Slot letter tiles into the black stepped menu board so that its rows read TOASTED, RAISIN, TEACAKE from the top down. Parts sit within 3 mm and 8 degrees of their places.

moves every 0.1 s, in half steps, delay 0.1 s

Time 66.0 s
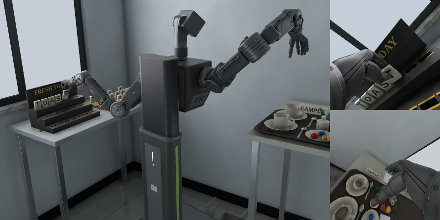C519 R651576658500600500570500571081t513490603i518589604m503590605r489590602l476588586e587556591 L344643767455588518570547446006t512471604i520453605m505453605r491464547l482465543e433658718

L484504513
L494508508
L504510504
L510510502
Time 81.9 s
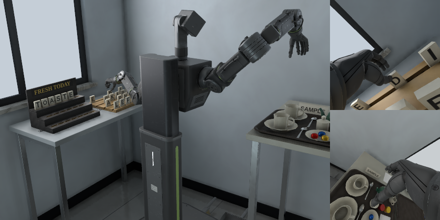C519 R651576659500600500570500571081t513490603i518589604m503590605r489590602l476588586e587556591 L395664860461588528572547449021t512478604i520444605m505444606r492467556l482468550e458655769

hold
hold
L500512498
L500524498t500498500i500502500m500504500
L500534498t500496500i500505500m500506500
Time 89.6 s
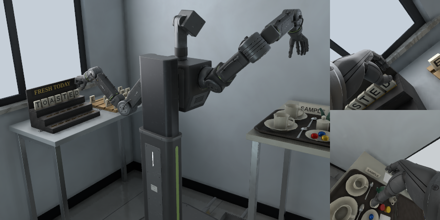C519 R651576658500600500570500571081t513490603i518589604m503590605r489590602l476588586e587556591 L361644796463590524572544447021t512477605i520444605m506444606r492466552l482466547e441662740

L593528603502500500500l500500501
L596530605l500500501
L598528607504500502500r500501501l500500501
L598528607
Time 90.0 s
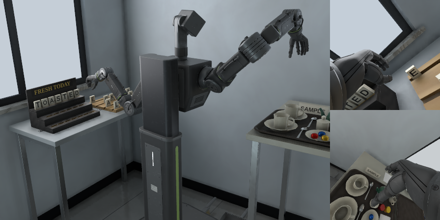C519 R651576659500600500570500571081t513490603i518589604m503590605r489590602l476588586e587556591 L375649812463590524573544447021t512477605i520444605m506444606r492465555l482467549e449665746

L600528607504502502500l501501501e555510536
L600528605504502500500e553504538
L598528605504502500500e553500540
L598528605e554496544
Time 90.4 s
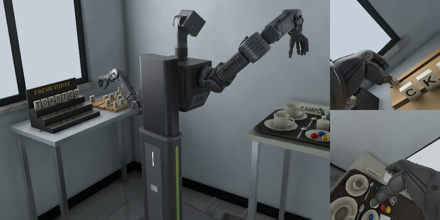C519 R651576659500600500570500571081t513490603i518589604m503590605r489590602l476588586e587556591 L391653829462589526572546448021t512477605i520444605m506444606r492466555l482468550e458666752

L598528607504500500500e554492546
L596530605
L591532603
L581532593
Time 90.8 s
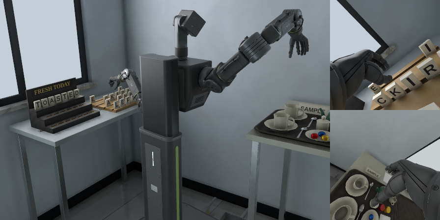C519 R651576659500600500570500571081t513490603i518589604m503590605r489590602l476588586e587556591 L405658844462589527572546449021t512477605i520444605m506444606r492466555l483468550e467665760

L567532580
L548526558
L531520539500502500500
L517510521
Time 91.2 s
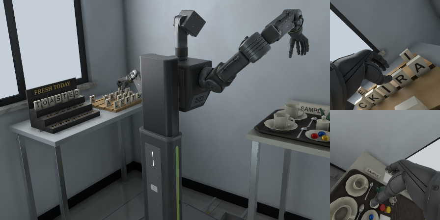C519 R651576659500600500570500571081t513490603i518589604m503590605r489590602l476588586e587556591 L417663858462588527572547449021t512477605i520444605m506444606r492466555l483468550e473662767

hold
L502502502
hold
hold
hold
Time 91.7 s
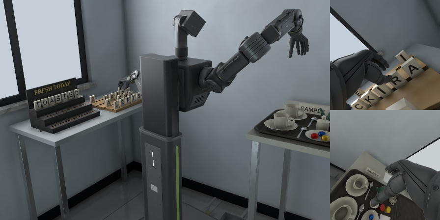C519 R651576659500600500570500571081t513490603i518589604m503590605r489590602l476588586e587556591 L418664860462588527572547448021t512477605i520444605m506444606r492466555l483468550e474661768

hold
hold
L498498498
L498498496
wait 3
L498512498
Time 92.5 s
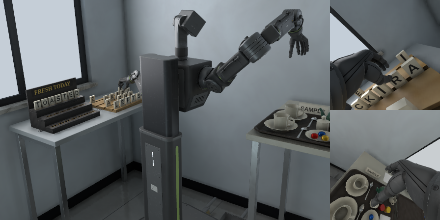C519 R651576659500600500570500571081t513490603i518589604m503590605r489590602l476588586e587556591 L418664860462588527572547448021t512477605i520444605m506444606r492466555l483468550e474661768

L498524498t500496500i500502501m500504500
L498534498t500494500i500504501m500506500
L498536500t500494500i500505500m500506500
L498528500t500494499i500507499m500506499
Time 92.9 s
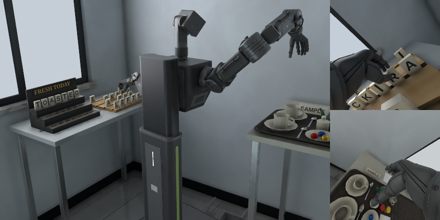C519 R651576659500600500570500571081t513490603i518589604m503590605r489590602l476588586e587556591 L418668860462588527572547448013t512473605i520447606m506449606r492466555l483468550e474662767

L500518498t500496500i500507500
Lt500499500i500503500m500502499
L498506498t501493498i499503498m499504498
Lt502486495i499505497m499507497r500500498l500500498
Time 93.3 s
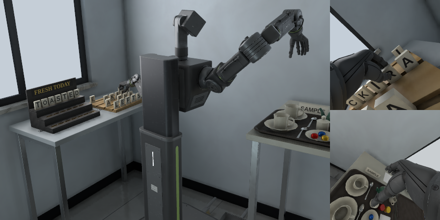C519 R651576659500600500570500571081t513490603i518589604m503590605r489590602l476588586e587556591 L419671860462588527572547448009t512472605i520451606m506451606r492466555l483468550e474663766

L496500500t502482493i498507497m499509496
L498488500t502484494r500500497
L498470500t502485494i499508497l501500498
L498436498i499508497r500500498
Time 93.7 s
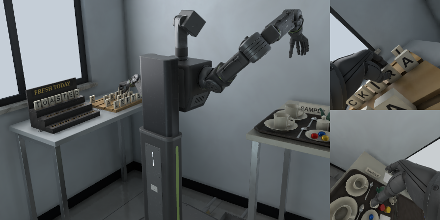C519 R651576659500600500570500571081t513490603i518589604m503590605r489590602l476588586e587556591 L418670860462589527572546448006t512469604i519450605m505451606r492467553l482468548e474663766

L496408494r500500498l501500498
L487398474
L474406449r500500498l500500498
L457430417e475516473
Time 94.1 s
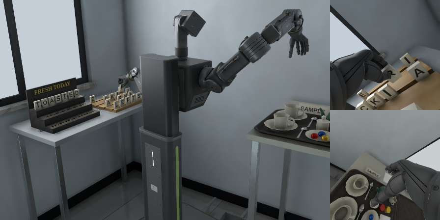C519 R651576659500600500570500571081t513490603i518589604m503590605r489590602l476588586e587556591 L417657858462588527572547448006t512470604i520451605m505452605r492467551l483468546e474660769

L442458392r499500498e470530451
L434480374e470538433
L430490366e472538427
L429494362r500499499l500499499e471536425
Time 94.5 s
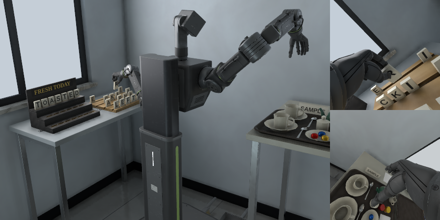C519 R651576659500600500570500571081t513490603i518589604m503590605r489590602l476588586e587556591 L409650842463588528572547448006t512470604i520451605m505452605r492467549l483467545e470664763

L427496360e469532423
L427496360498498502500e469528423
L427496362e467522423
L427496362496498502500
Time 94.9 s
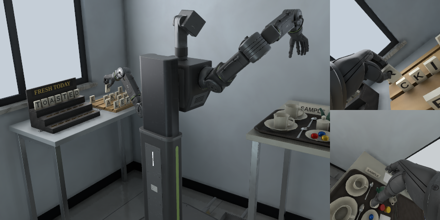C519 R651576659500600500570500571081t513490603i518589604m503590605r489590602l476588586e587556591 L398650820462588528572547448006t512470604i520451605m505452605r492466548l482467544e465669751

L427496362496498502500
L427496364494498504500
L426496366494498504500
L424498368494496504500
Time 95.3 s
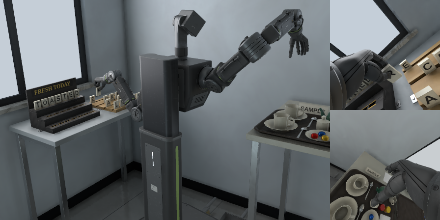C519 R651576659500600500570500571081t513490603i518589604m503590605r489590602l476588586e587556591 L387649802461588526571547448006t512470604i520451605m505452605r492466548l482467544e460672739

L420498371494496504500
L416500373494496504500
L414500375494498506500
L414500375494498506500
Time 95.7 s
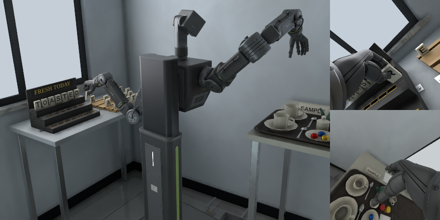C519 R651576658500600500570500571081t513490603i518589604m503590605r489590602l476588586e587556591 L373649778459588523571547447006t512470604i520451605m505452605r492466548l482467544e454671728

L412502375494498504500
L412500377494498504500
L412500377
L412502377496498504500
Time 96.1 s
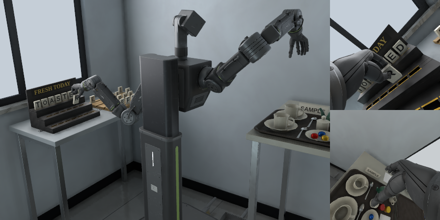C519 R651576658500600500570500571081t513490603i518589604m503590605r489590602l476588586e587556591 L361649761457588520570547446006t512470604i520451605m505452605r492466548l482467544e447668716

L412502377t501485495m500507497r500499499l500499499
L412504377e462462443
L414508379e462458449
L422514391e465460459
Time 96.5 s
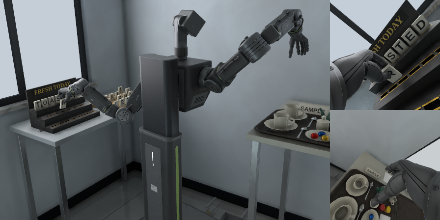C519 R651576658500600500570500571081t513490603i518589604m503590605r489590602l476588586e587556591 L345650739456588519570547446006t512470604i519451605m506452605r492465547l482466543e441662705

L433516408
L450516432
L466512455
L481508475t501484494i499506498m499507497r500499499l500499500
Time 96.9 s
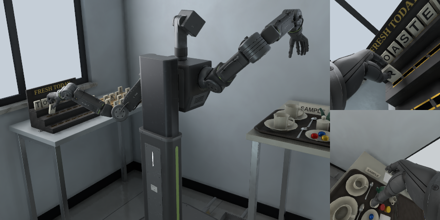C519 R651576658500600500570500571081t513490603i518589604m503590605r489590602l476588586e587556591 L335652726456588519570547446006t512470604i519452605m506452605r492465547l482466543e435656699

L492504490498498500500
hold
hold
hold
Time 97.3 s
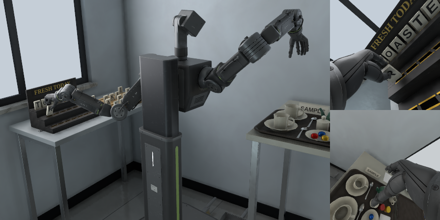C519 R651576658500600500570500571081t513490603i518589604m503590605r489590602l476588586e587556591 L332653722455588518570547446006t512470604i520451605m506452605r492464547l482465543e434655697

hold
hold
L502500504
L504500506
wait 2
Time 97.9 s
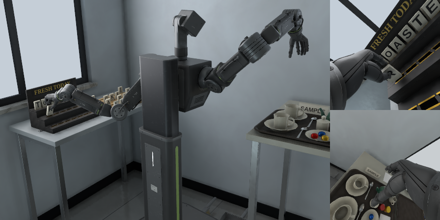C519 R651576658500600500570500571081t513490603i518589604m503590605r489590602l476588586e587556591 L332653723455588518570547446006t512470604i520451605m506452605r492464547l482465543e434655697

hold
hold
L492500506498502502500
L484502511496502502500
L488504510
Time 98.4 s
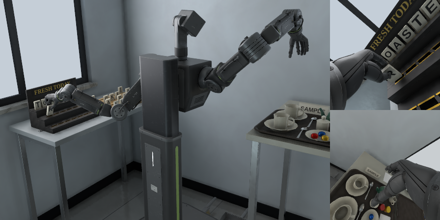C519 R651576658500600500570500571081t513490603i518589604m503590605r489590602l476588586e587556591 L332654723455588518570547446006t512470604i520451605m506452605r492464547l482465543e434655698

L496506508
L506508506
L510510504
L510512502
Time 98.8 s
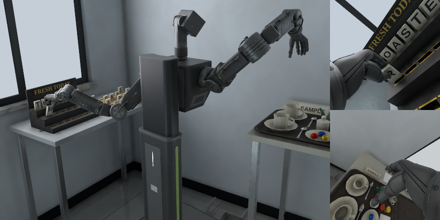C519 R651576658500600500570500571081t513490603i518589604m503590605r489590602l476588586e587556591 L331655724455588517569546445006t512470604i520451605m506452605r492464547l482465543e434655698

L508512502
L498512500504502496500
L490514500508504490500
L482514501512504486500
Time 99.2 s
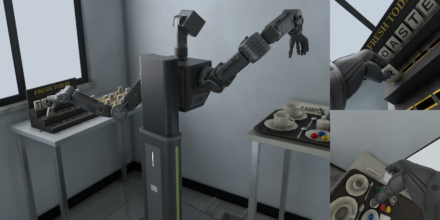C519 R651576658500600500570500571081t513490603i518589604m503590605r489590602l476588586e587556591 L332656724455588517569546445006t512470604i520451605m506452605r492464547l482465543e435656698

L480514503513504484500
L484512503510504488500
hold
hold
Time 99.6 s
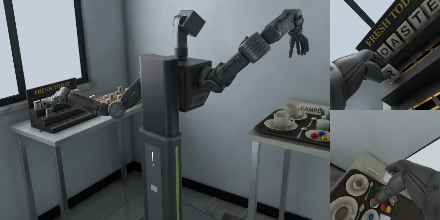C519 R651576658500600500570500571081t513490603i518589604m503590605r489590602l476588586e587556591 L330659724463590524572544446006t512470604i520451605m506451606r492464547l482465543e431652698

hold
hold
hold
L498500504t501492498i500504499m499504499e502496488
Lt500501500i500501500m500501500e501494484
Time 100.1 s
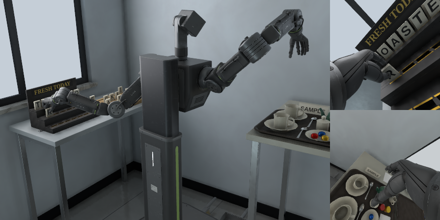C519 R651576658500600500570500571081t513490603i518589604m503590605r489590602l476588586e587556591 L329659724464590525572544446006t512469604i520451605m506451606r492464547l482465543e431651698

Li500499500m500499500
Lt500501500i499498500m500499500
L502500502t500501500i500498500m500498500
L502496502t500502500i500497500m500497500e502496488
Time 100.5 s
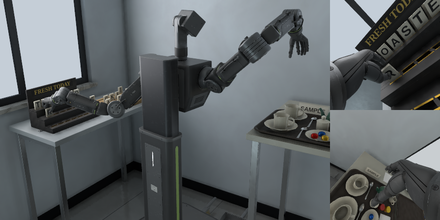C519 R651576658500600500570500571081t513490603i518589604m503590605r489590602l476588586e587556591 L329659724464590525572544446010t512471604i520449606m506449606r492464547l482465543e431651696

L504488508t500507500i500495500m500494499r500500502l500501503e502494488
L510476514t501506500m500495499r500501503l500501502
L525462533t501504500i500498500m500497499r500502506l501502505
L542456553l500500503
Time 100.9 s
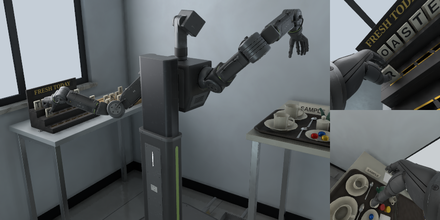C519 R651576658500600500570500571081t513490603i518589604m503590605r489590602l476588586e587556591 L330657725464590525572544446020t512477605i520444606m506444606r492465548l482465545e431650695

L559466578
L573480596r500500502l500500501e531544525
L584494609r500500503l501501502e540556547
L588502613502500500500e544560559
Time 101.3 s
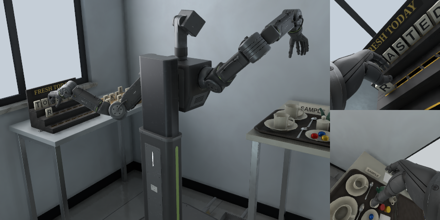C519 R651576658500600500570500571081t513490603i518589604m503590605r489590602l476588586e587556591 L337652735463590524572544446021t512478604i520444606m506444605r492466553l482466548e434654696

L590506615l500500501e546556561
L590506613504500500500l500500501e546550561
L590508613504500500500
L590508613504500502500
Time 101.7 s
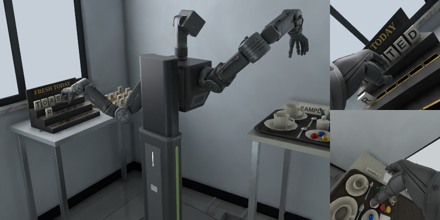C519 R651576658500600500570500571081t513490603i518589604m503590605r489590602l476588586e587556591 L350652751463590525572544446022t512478604i520444606m506444605r492466556l482467549e441663705

L590508613
L590508613504500502500
L590508613
L592510611
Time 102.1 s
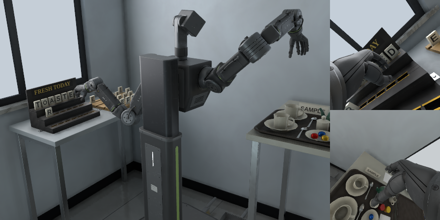C519 R651576658500600500570500571081t513490603i518589604m503590605r489590602l476588586e587556591 L366654771462589526572546448022t512478605i520444606m506444605r492466556l482467550e449669715

L598512605502500500500
L603516597
L607524586
L609532576
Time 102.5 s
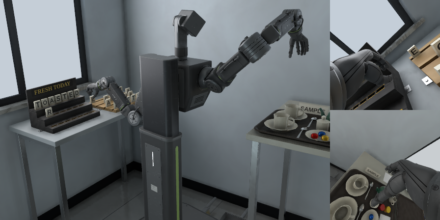C519 R651576658500600500570500571081t513490603i518589604m503590605r489590602l476588586e587556591 L381656788462588527572547448022t512478605i520444606m506444605r492466556l482467550e458673725

L596536569
L578536561
L554530548
L533522535
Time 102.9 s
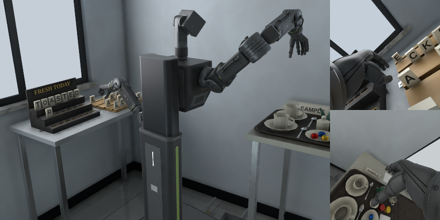C519 R651576658500600500570500571081t513490603i518589604m503590605r489590602l476588586e587556591 L395661798461588527572547449022t512478605i520444606m506444605r492466556l482467550e471676730

L517514521
hold
hold
L500500500
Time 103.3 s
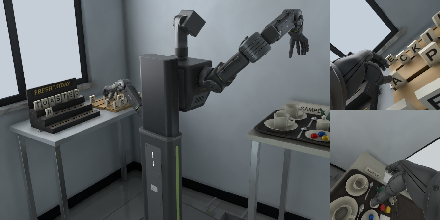C519 R651576659500600500570500571081t513490603i518589604m503590605r489590602l476588586e587556591 L401664804462588527572547448022t512478605i520444606m506444605r492466556l482467550e475677732

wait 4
L496500496
hold
hold
hold
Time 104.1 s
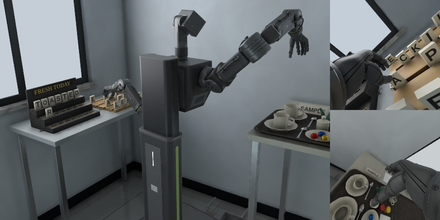C519 R651576659500600500570500571081t513490603i518589604m503590605r489590602l476588586e587556591 L401664804462588527572547448022t512478605i520444606m506444605r492466556l482467550e475677732

hold
L500514500
L500526500t500497500i500504500m500503500
L500536500t500495500i500506500m500505500
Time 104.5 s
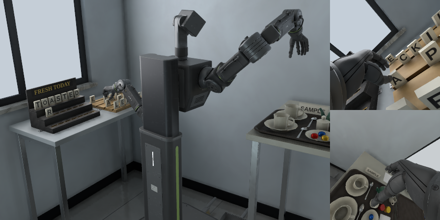C519 R651576658500600500570500571081t513490603i518589604m503590605r489590602l476588586e587556591 L401665804462588527572547448021t512478605i520444606m506444605r492466556l482467550e475677732

L498538500t500495500i500506500
L498530500t500495500i500506500m500505500
L498520500t500495500i500506500m500505500
L500510500t500501500m500505500
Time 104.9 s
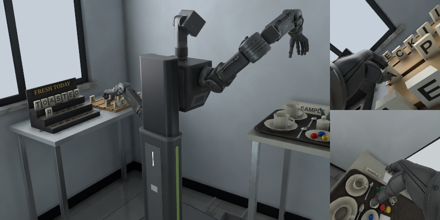C519 R651576658500600500570500571081t513490603i518589604m503590605r489590602l476588586e587556591 L401670804462588527572547448010t513472605i520451606m506449605r492466556l482467550e477677730

Lt500497499m500501499
Lt501490497i499506497m499503498r500500498l500500499
L498502500t502483494i498507496m499504497l500500498
L498490500t502482493i498508496m499506497r500500497
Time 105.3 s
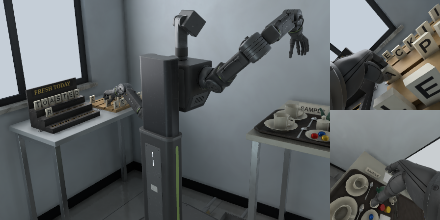C519 R651576658500600500570500571081t513490603i518589604m503590605r489590602l476588586e587556591 L401671803462588527572547448007t512472604i520453606m505451605r492466555l482467550e477677729

L498474500t502483494i498509497l501500498
L498444500r500500498l501500498
L496418498r500500498
L484402487r500500498l500500498
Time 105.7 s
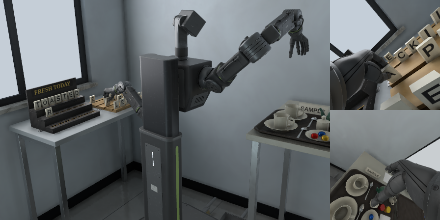C519 R651576658500600500570500571081t513490603i518589604m503590605r489590602l476588586e587556591 L401666803462588527572547448006t512470604i520453606m505451604r492466552l483467547e476677731

L465402471
L440422448i498509496r500500498l500500498
L420448429
L407470411
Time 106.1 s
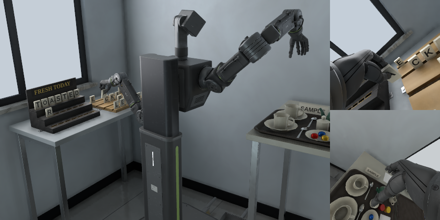C519 R651576659500600500570500571081t513490603i518589604m503590605r489590602l476588586e587556591 L395652798462588527572547448006t512471604i520453606m505452604r492467550l482467545e467675735

L403484403498500502500r499499498l500499499
L402492395496498504500
L406496391494498504500
L408498389494496506500
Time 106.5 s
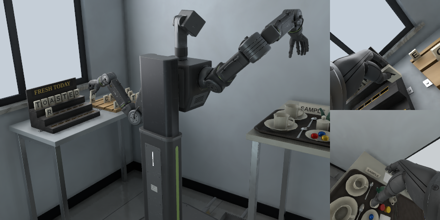C519 R651576658500600500570500571081t513490603i518589604m503590605r489590602l476588586e587556591 L379649783461588526571547448006t512471604i520453605m505452604r491466548l482466544e457673728

L410500387492496506500r500499499l500499499
L412502387492496506500
L414502387492496506500
L414502387492498506500
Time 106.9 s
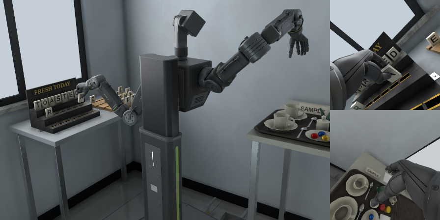C519 R651576658500600500570500571081t513490603i518589604m503590605r489590602l476588586e587556591 L365650765459588522571547447006t512471604i520453605m505452604r492465547l482465543e450670718

L414502387492498506500
L414506387
L416510391496498504500e468468449
L425514402
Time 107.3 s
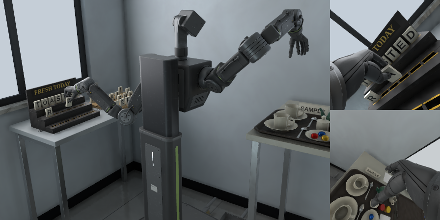C519 R651576658500600500570500571081t513490603i518589604m503590605r489590602l476588586e587556591 L351651747456588519570546445006t512471604i520453605m505452604r492465547l482465543e444665707

L435516418
L452514440
L469510457
L483506477
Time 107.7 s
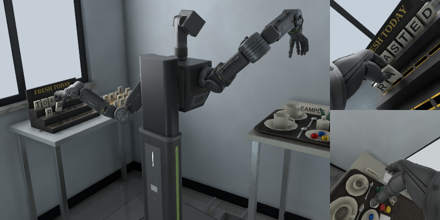C519 R651576658500600500570500571081t513490603i518589604m503590605r489590602l476588586e587556591 L341653735455588518570547445006t512471604i520453605m505452604r492465547l482465543e439660701

hold
hold
L500500500500498500500
hold
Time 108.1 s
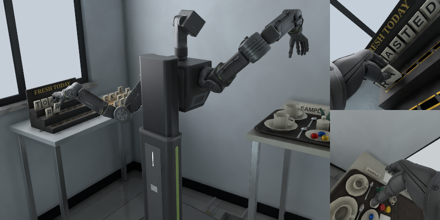C519 R651576658500600500570500571081t513490603i518589604m503590605r489590602l476588586e587556591 L339653732455588518570547446006t512471604i520453605m505452604r492465547l482465543e439659699

hold
L490502508500494500500
L484504515500488502500
L487506516
